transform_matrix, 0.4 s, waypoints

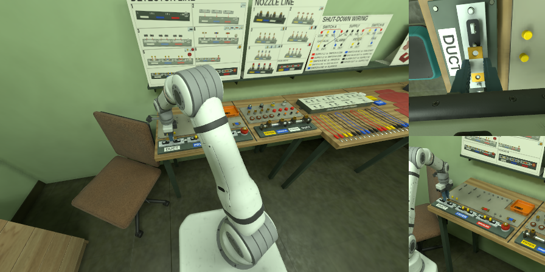R 573 246 48, 0 0 -100, 100 3 0, 19. Camera 3 138 627, 69 -11 -72, -15 -99 0
matrix: -0.032 0.999 -0.001 0.573 0.999 0.032 0.002 0.246 0.002 -0.001 -1.000 0.048; gripper: 0.019

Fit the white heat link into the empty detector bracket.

matrix: -0.033 0.999 -0.001 0.571 0.999 0.033 0.006 0.251 0.006 0.000 -1.000 0.046; gripper: 0.000
